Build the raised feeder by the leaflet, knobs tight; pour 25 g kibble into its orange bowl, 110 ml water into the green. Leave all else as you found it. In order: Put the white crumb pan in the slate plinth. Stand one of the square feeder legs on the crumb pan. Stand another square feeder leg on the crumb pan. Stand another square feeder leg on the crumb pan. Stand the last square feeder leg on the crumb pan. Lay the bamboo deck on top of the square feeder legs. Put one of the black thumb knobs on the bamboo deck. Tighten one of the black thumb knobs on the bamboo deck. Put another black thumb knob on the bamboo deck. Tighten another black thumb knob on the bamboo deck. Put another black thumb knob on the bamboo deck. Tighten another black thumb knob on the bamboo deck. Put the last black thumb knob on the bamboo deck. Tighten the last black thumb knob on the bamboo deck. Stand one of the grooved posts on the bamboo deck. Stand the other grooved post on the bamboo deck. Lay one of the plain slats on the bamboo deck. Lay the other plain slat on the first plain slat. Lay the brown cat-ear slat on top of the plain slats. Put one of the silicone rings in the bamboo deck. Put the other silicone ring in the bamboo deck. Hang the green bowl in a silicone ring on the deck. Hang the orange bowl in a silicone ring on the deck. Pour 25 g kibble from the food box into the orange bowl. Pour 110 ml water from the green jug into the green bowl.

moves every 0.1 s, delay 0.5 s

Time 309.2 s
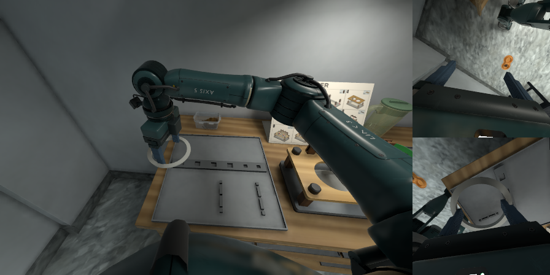C542 R475586328500600500529500596085e549541321 L393570265500600500533500406110e373546199 E490542

B498491499
B498490499
B497490499
B497490499
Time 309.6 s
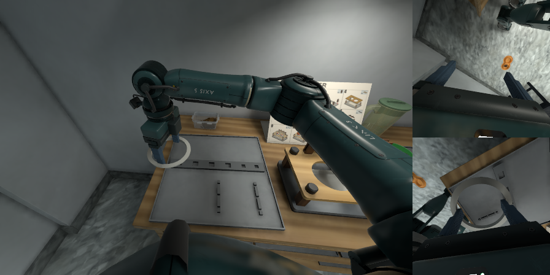C542 R475586328500600500529500596085e550541321 L393570265500600500533500406110e373546199 E490542

B498490499
B498490499
B498491499
B498492499
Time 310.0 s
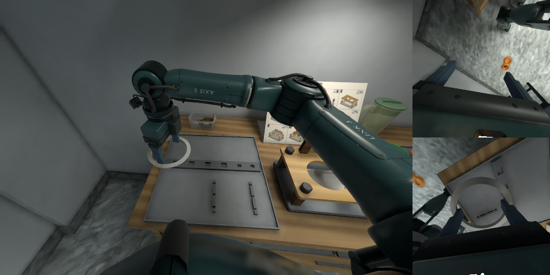C542 R475586328500600500529500596085e550541321 L393570265500600500533500406110e373546199 E490542

B499494500
B499495500
B499496500
hold
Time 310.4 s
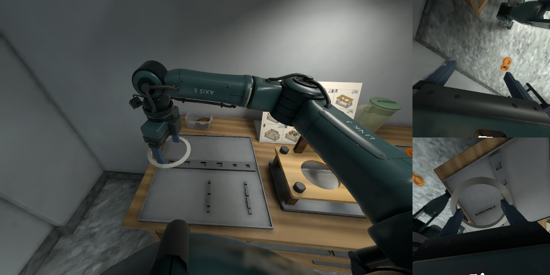C542 R475586328500600500529500596085e550541321 L393570264500600500533500406110e373546199 E490542

hold
L499501500 B500499500
B500497499
B499495499
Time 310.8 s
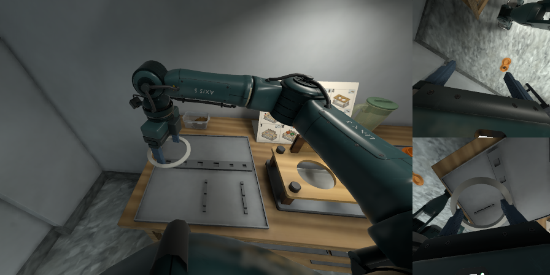C542 R475586328500600500529500596085e549541321 L393570265500600500533500406110e372546199 E490542

B499494499
B498493500
B498492500
B498492499
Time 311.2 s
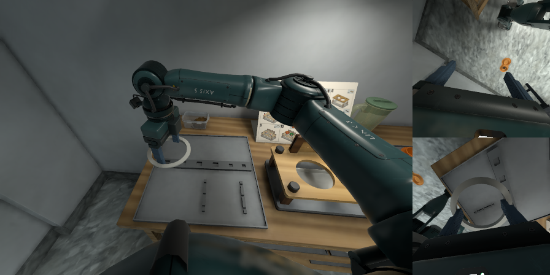C542 R475586328500600500529500596085e550541321 L393570265500600500533500406110e373546199 E490542

B498491499
B498490499
B498490499
B498490499
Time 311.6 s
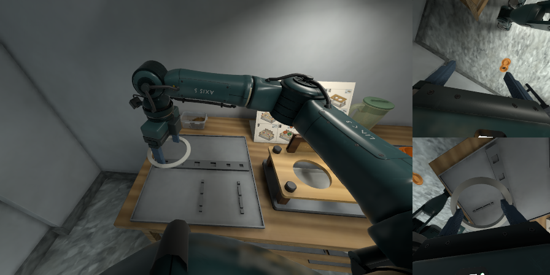C542 R475586328500600500529500596085e550541321 L393570264500600500533500406110e373546199 E490542

B498490499
B498491499
B498492499
B498493499
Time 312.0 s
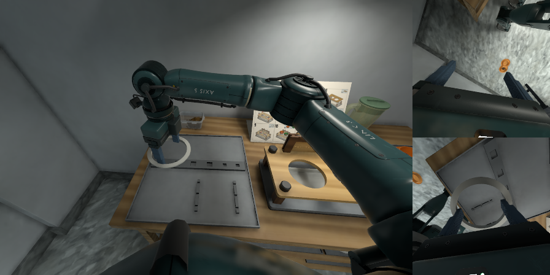C542 R475586328500600500529500596085e550541321 L393570264500600500533500406110e373546199 E490542

B499494500
B499495500
B499496500
hold
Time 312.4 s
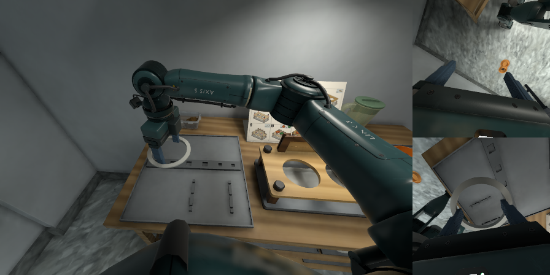C542 R475586328500600500529500596085e549541321 L393570264500600500533500406110e372546199 E490542

hold
B500499500
B499497499
B499495499
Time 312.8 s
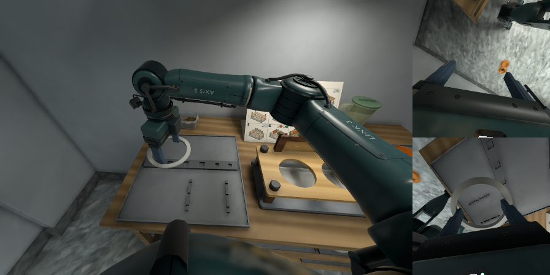C542 R475586328500600500529500596085e549541321 L393570264500600500533500406110e372546199 E490542

B499494499
B499492500
B498491499
B498491499
